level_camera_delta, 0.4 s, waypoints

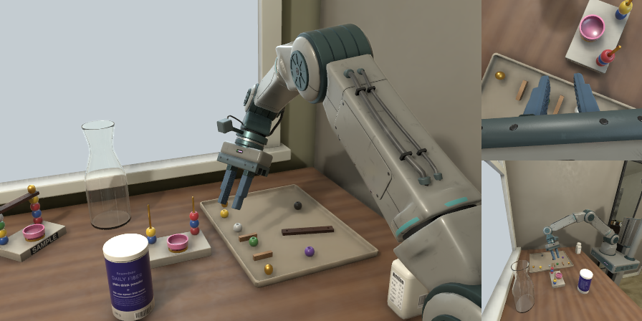R -31 430 872, -34 86 -38, -74 1 67, 31. Base. Camera 541, -1 36 93, 100 2 0

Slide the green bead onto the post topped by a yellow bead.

R527525495499447500500 B500500500
